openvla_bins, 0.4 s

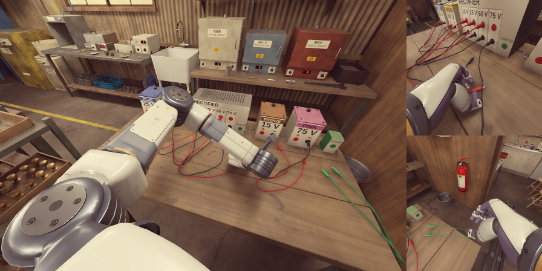R 522 111 239, 4 32 95, 100 6 -7, 22, tips 15 29 124, 21 65 126, 4 65 125, -12 66 122, -28 68 109. L 176 107 680, 33 40 85, 75 44 -50, 11, tips 17 -28 106, 17 -66 108, 6 -44 74, -10 -40 66, -21 -39 59. Base. Head 39 41. Camera 544, 0 -75 -66

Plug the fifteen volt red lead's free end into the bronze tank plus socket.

128 128 128 128 128 128 57 128 128 128 128 128 128 128 128 128 128 128 128 128 128 128 128 136 136 128 128 128 11 129 124 128 128 133 128 128 128 128 128 128 128 128 128 128 128 128 128 128 128
